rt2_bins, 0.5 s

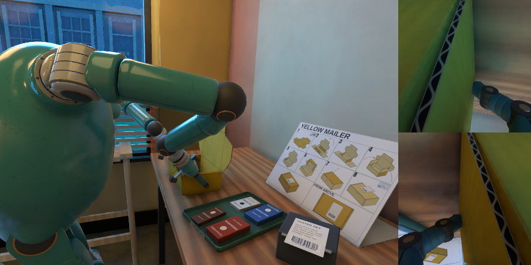R 447 -147 36, 67 -2 -74, 15 98 11, 3, tips 0 -10 142, 12 11 144, -12 11 146. L 510 77 35, 57 -36 -74, 40 91 -14, 3, tips 0 16 144, 12 -5 145, -12 -4 145. Base. Camera -39 -793 401, 56 80 -20, 82 -57 3

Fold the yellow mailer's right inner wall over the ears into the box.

0 127 128 128 132 127 132 255 128 131 126 128 124 126 128 123 125 128 128 128 130 129 130 255 128 134 132 128 123 131 128 123 132 128 128 128
